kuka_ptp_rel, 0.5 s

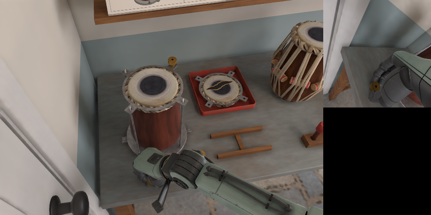R joints -56 -3 84 -6 -44 10, 339 395 27, 0 0 -100, 65 76 0, 21, tips 19 32 149, 31 73 150, 8 72 150, -14 48 79. Torso joints 760. Base. Camera 32 329 795, 61 4 -79, 2 -100 -3

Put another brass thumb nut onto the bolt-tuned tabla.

PTP_REL {A1 -0.01, A2 -0.14, A3 0.68, A4 0.05, A5 -0.53, A6 -0.07}
GRIP(3.1)
SET_thumb({thumb_x 0.8, thumb_y 16.2, thumb_z -3.8})
SET_index({index_x -1.2, index_y -10.9, index_z -1.3})
SET_middle({middle_x -0.8, middle_y -2.8, middle_z -2.2})
SET_ring({ring_x 0.0, ring_y 0.3, ring_z -5.4})
